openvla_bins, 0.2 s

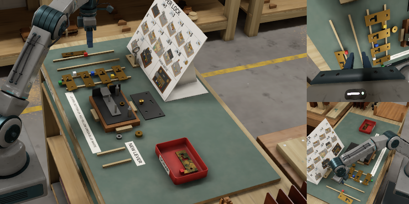R -262 -243 2104, -1 89 46, 22 46 -86, 24. Base. Camera 2104, 6 -79 -61

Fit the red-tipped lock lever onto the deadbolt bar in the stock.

116 125 152 128 121 122 56 128 128 128
